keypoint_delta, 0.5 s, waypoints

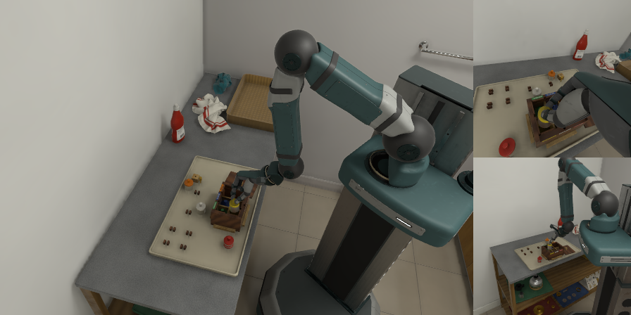R 54 906 719, -39 85 -36, -54 10 83, 0, tips 16 36 124, 16 57 125, 7 45 63. Base. Camera 1047, 4 70 71, 100 -6 0

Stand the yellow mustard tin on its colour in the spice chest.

R500520502502499495497500503t502511496i502490497m500500500 B500500500
